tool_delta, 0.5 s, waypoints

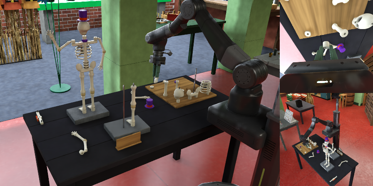R 119 680 1654, -8 95 -29, 52 -21 -83, 21. Base. Camera 814, 1 44 90, 100 -3 0

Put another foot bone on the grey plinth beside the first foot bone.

R406553491524511562481 B500500500
